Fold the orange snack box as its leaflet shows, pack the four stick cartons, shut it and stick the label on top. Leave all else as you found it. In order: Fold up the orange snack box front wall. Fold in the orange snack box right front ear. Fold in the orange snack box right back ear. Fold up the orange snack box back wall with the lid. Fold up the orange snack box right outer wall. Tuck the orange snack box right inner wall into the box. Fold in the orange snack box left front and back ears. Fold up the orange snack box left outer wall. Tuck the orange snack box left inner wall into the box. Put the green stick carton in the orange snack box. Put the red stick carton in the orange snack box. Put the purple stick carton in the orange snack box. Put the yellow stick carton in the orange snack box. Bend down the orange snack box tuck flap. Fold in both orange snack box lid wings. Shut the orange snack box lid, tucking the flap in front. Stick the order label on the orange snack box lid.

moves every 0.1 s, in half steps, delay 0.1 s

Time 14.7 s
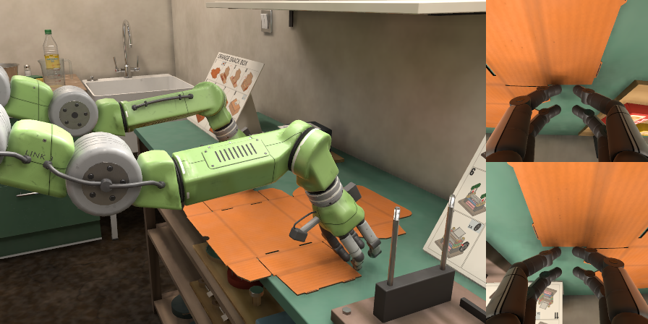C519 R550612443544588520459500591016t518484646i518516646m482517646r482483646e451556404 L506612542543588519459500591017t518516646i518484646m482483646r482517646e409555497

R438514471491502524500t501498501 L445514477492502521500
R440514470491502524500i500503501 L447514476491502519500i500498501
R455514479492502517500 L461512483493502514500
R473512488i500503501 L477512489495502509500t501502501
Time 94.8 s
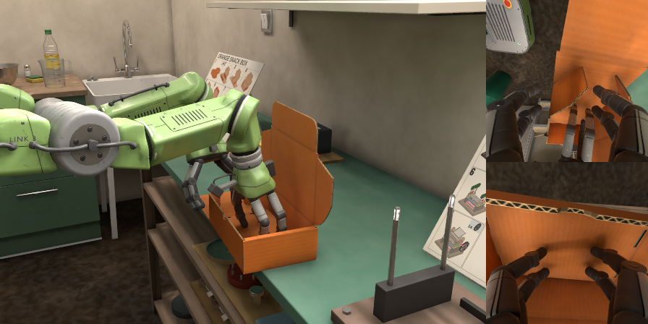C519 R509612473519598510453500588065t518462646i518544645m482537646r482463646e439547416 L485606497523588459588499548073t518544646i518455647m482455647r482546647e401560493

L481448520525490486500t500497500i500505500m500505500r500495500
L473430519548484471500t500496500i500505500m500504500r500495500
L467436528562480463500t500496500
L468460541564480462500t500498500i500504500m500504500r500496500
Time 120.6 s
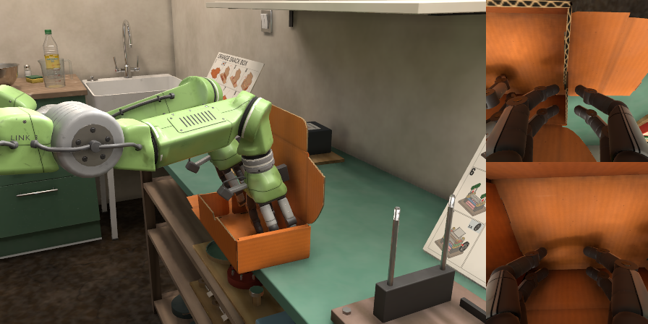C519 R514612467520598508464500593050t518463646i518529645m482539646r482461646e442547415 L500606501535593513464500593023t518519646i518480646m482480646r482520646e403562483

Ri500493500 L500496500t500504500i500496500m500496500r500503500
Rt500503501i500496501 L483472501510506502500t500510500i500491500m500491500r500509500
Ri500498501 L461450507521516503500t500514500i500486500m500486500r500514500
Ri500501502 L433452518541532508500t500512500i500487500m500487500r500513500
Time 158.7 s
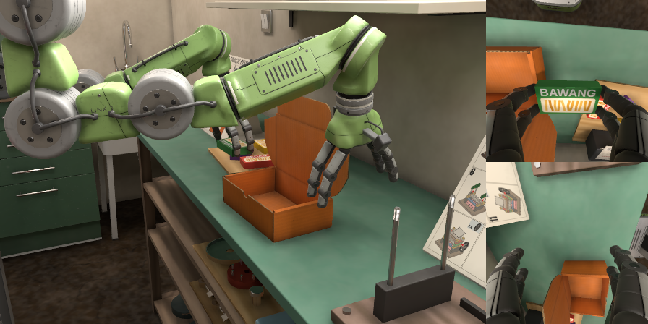C519 R549580451509597521408517465126t518426647i518574646m482574647r482426646e468538431 L497587533519598510456499590090t519554647i518449647m482449647r482554647e413549519

L557508375
L555508376
L552508384
L534504425
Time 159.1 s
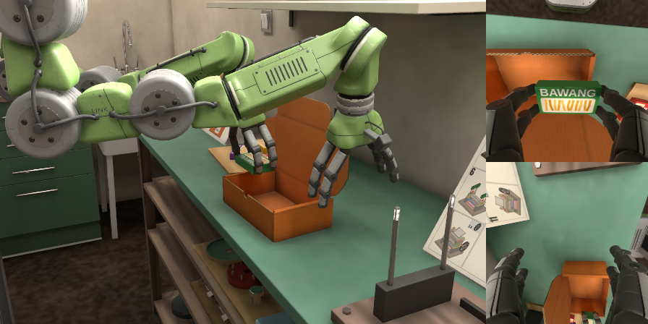C519 R549580451509597521408517465126t518426647i518574646m482574647r482426646e468538431 L509590508518598510456499590090t519554647i518449647m482449647r482554647e424546512

hold
R496498502 L499500498
hold
L502500504
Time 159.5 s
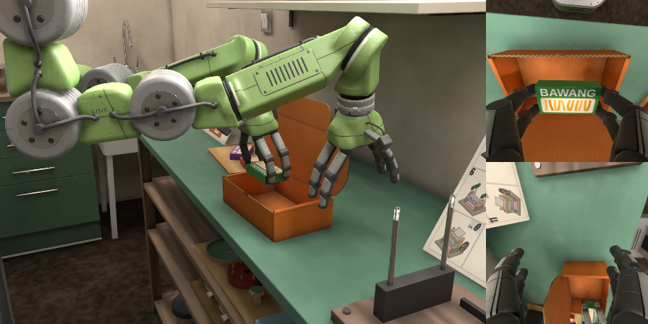C519 R549580451509597521408517465126t518426647i518574646m482574647r482426646e468538431 L512590502519598509457500590090t519554647i518449647m482449647r482554647e426545510

L530514504500498500500
L558530502
L564546501499498498500
L549556502499498498500
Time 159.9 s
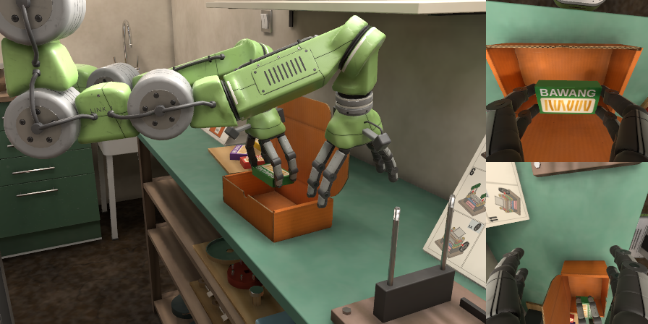C519 R549580451509597521408517465126t518426647i518574646m482574647r482426646e468538431 L520594502518598509456500590090t519554647i518449647m482449647r482554647e435545510

L525568502
L505570502
L496558502
L495538503
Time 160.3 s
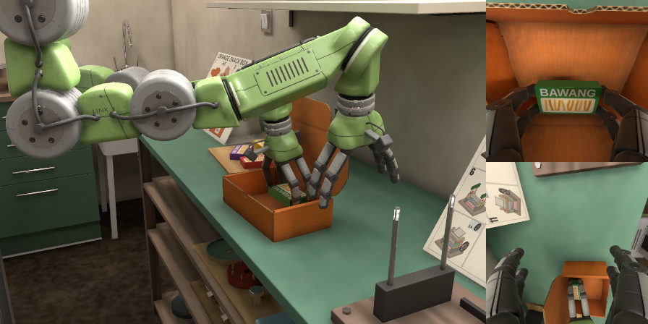C519 R549580451509597521408517465126t518426647i518574646m482574647r482426646e468538431 L525608502518598509455500589090t519554647i518449647m482449647r482554647e437549509

L498516501
L498506501
hold
hold
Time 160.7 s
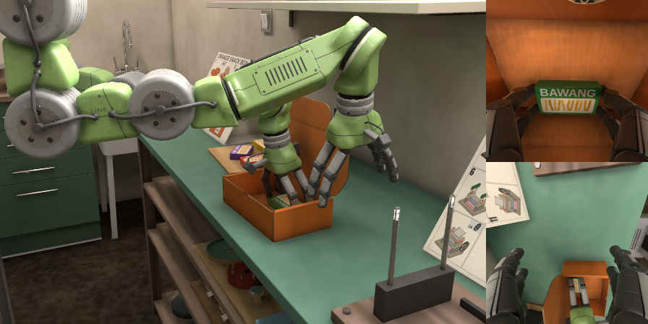C519 R549580451509597521408517465126t518426647i518574646m482574647r482426646e468538431 L525612502519598509455500589090t519554647i518449647m482449647r482554647e437550509

hold
hold
L497498503
hold
hold
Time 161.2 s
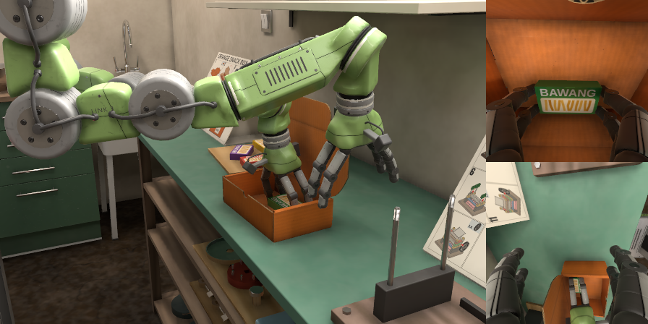C519 R549580451509597521408517465126t518426647i518574646m482574647r482426646e468538431 L525612503519598509455500589090t519554647i518449647m482449647r482554647e437550510

hold
Lt500497500i500506500m500505500r500492500
Lt500501500i500500501m500500501r500500501
Li500499500m500499500r500501500
Lt500502500i500499500m500499500r500502500
Lt500502500i500499500m500498500r500502500
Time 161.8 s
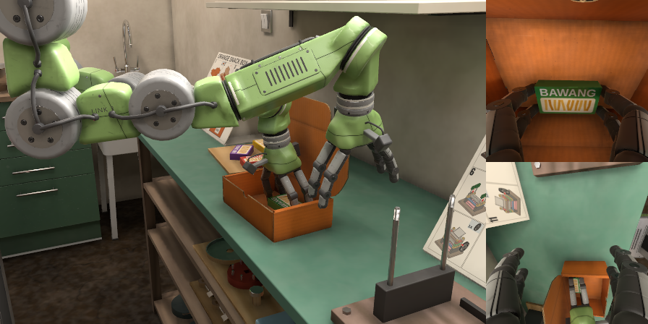C519 R549580451509597521408517465126t518426647i518574646m482574647r482426646e468538431 L525612502519598509455500589093t519556647i518447647m482447648r482556647e437550510

Lt500503500i500498500m500497500r500502500
Lt500507500i500491500m500492500r500507500
Lr500506500
Lm500494499
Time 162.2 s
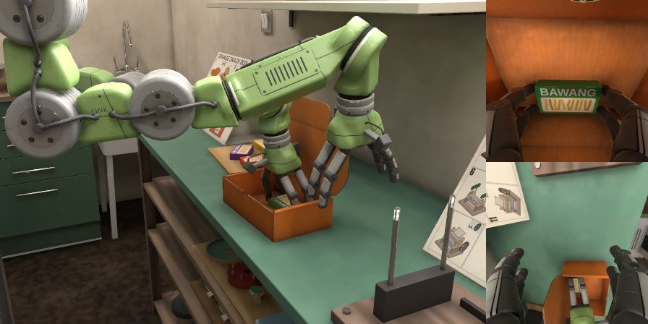C519 R549580451509597521408517465126t518426647i518574646m482574647r482426646e468538431 L525612502519598509455500589107t519562647i518440647m482440648r482562647e437550510

Lt500501499
hold
hold
L494482501
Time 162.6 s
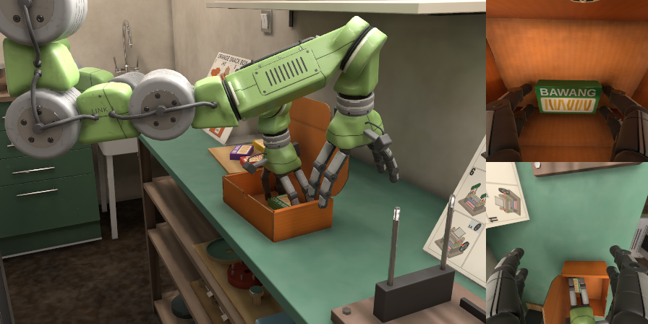C519 R549580451509597521408517465126t518426647i518574646m482574647r482426646e468538431 L525612503519598509455500589110t519563646i518438647m482438647r482563647e437550510

L489452501
L478422501
L462400500
L444408526499500503500
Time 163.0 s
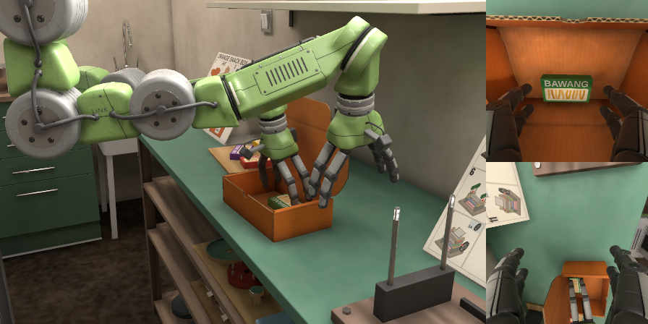C519 R549580451509597521408517465126t518426647i518574646m482574647r482426646e468538431 L521598502519598509455500589110t519563646i518438647m482437647r482563647e433546510

L431440569498500505500
L423474606497500508500
L421484620497500508500
L422486622497498508500
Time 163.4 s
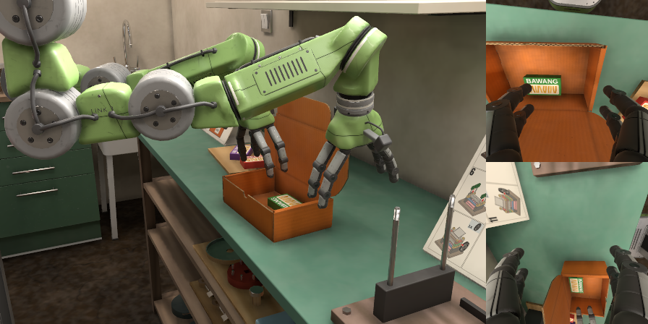C519 R549580451509597521408517465126t518426647i518574646m482574647r482426646e468538431 L507589520516598507455501589110t519563646i518438647m482437647r482563647e421546517

L423484619497498508500
L430486616497496508500
L439488612497488508500
L461496602499474507500
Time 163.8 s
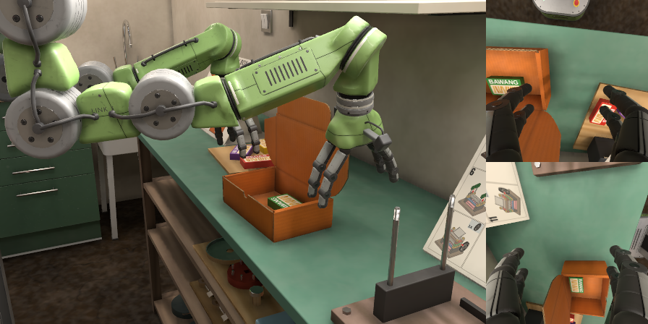C519 R549580451509597521408517465126t518426647i518574646m482574647r482426646e468538431 L493587543512599505452502588110t519563646i518438647m482437647r482563647e413545523

L488502589500456504500
L516508578500438504500
L536512569501424502500
L547514564502418499500
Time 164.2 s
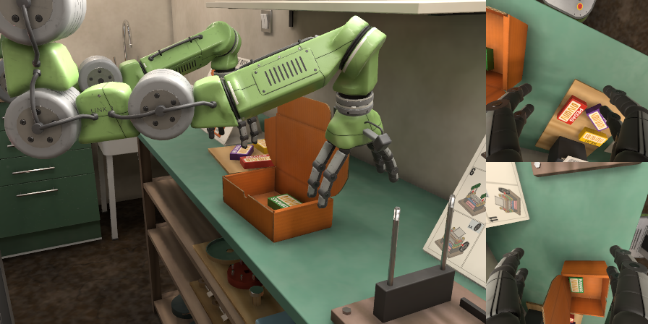C519 R549580451509597521408517465126t518426647i518574646m482574647r482426646e468538431 L495588560506600507421500562110t519563646i518438647m482437647r482563647e420542529

L550516561502416499500
L550514561502416499500
L551514562501414497500
L546524556501424497500
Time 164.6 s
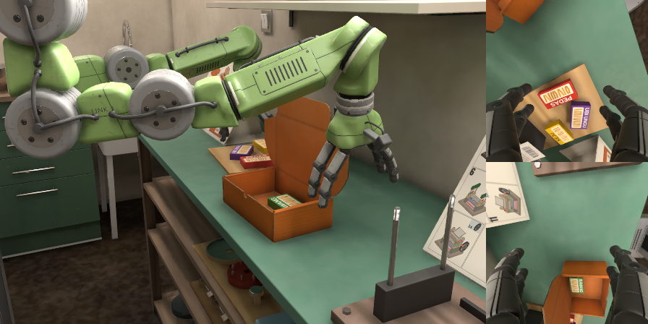C519 R549580451509597521408517465126t518426647i518574646m482574647r482426646e468538431 L505591573500600510400500507110t519563646i518438647m482437647r482563647e434536537

L535542543502440499500
L521544526502464499500
L507524510501484497500
L498506501501496497500
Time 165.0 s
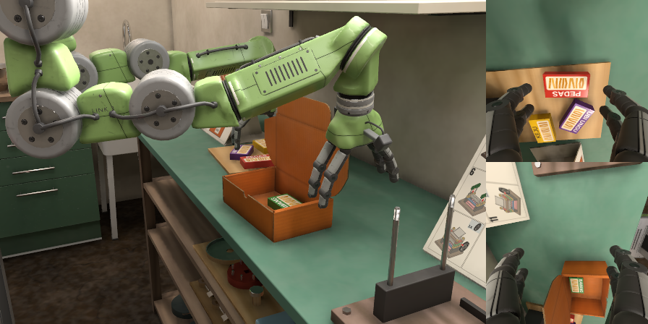C519 R549580451509597521408517465126t518426647i518574646m482574647r482426646e468538431 L510599579497599510402499478110t519563646i518438647m482437647r482563647e441534541

hold
hold
hold
L500500500
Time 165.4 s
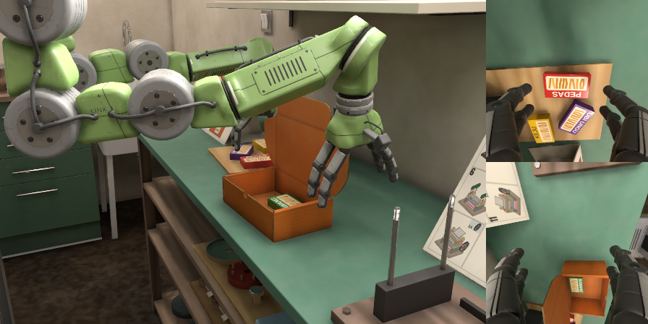C519 R549580451509597521408517465126t518426647i518574646m482574647r482426646e468538431 L510599579498599510403500478110t519563646i518438647m482437647r482563647e441535541

L502500499
hold
L499500498
hold
hold
